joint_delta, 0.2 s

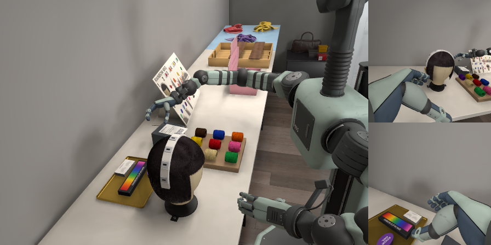R joints 68 62 123 93 36 6 -43, 636 -246 180, 31 70 -64, 95 -25 19, 64, tips 13 2 105, 17 78 105, 3 78 105, -10 79 102. L joints 108 113 92 129 43 -40 -39, 337 284 229, -8 -83 -56, -98 17 -11, 81, tips 13 10 103, 18 -89 104, 3 -90 105, -11 -90 102. Torso joints 639. Base. Camera 505 781 769, 1 -86 -51, -100 3 -8

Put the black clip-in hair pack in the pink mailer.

R500495498498498504499499t500500500i500500500m500500500r500500500 Lt500500500i500500500m500500500
